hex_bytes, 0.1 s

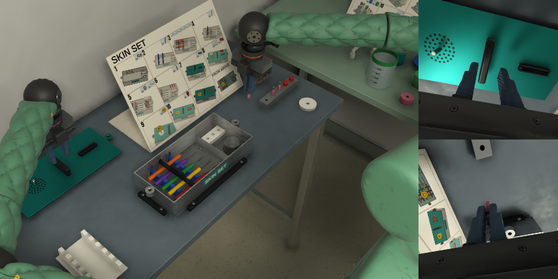R 129 981 1184, 0 100 0, 74 0 -67, 6. L -397 1035 959, 0 100 0, 68 0 74, 32. Camera 1099, 1 71 70, 100 -1 0

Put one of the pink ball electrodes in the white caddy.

6D07E87F08008007FFF747FF7FC8008008007FFB5B
